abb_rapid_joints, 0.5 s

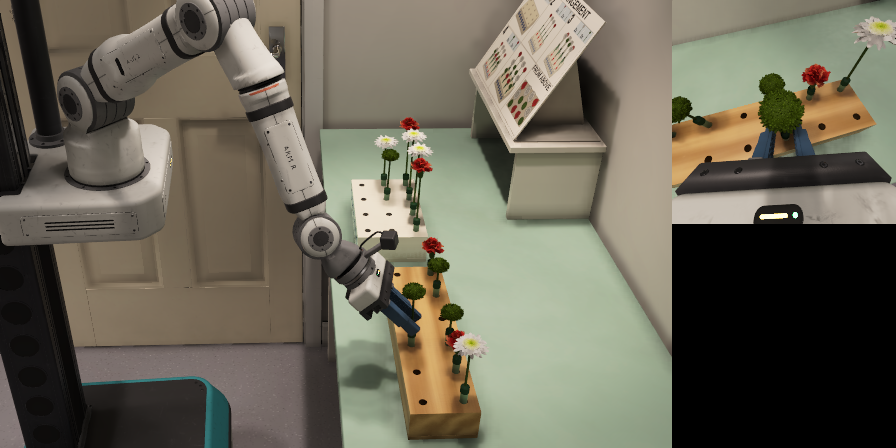R joints 44 51 103 -53 -26 29, 599 -415 906, 70 -19 -69, -26 -96 1, 24. Torso joints 582. Base. Camera 346 -1439 1750, 10 84 -53, 99 -11 2
MoveAbsJ [44.2,51.0,102.6,-52.6,-25.9,28.6], vmax, fine, tool0;
g_MoveTo 23.7;
Set_torso [582.5];
Set_base [0.0,0.0,0.0];

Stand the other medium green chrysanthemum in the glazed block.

MoveAbsJ [44.0,50.9,102.7,-51.9,-25.7,28.4], vmax, fine, tool0;
g_MoveTo 0.0;
Set_base [-0.1,0.0,0.0];
